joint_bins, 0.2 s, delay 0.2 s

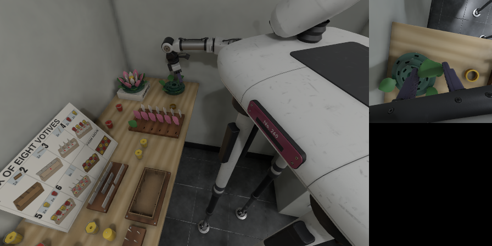R joints 21 103 -97 83 98 -99 156, 782 148 134, -2 -26 -96, -100 9 -1, 46. Torso joints 662. Base. Camera -153 407 768, 65 -20 -74, -30 -95 0

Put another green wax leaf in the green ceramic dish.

128 120 125 120 125 131 140 100 128 128 128 128
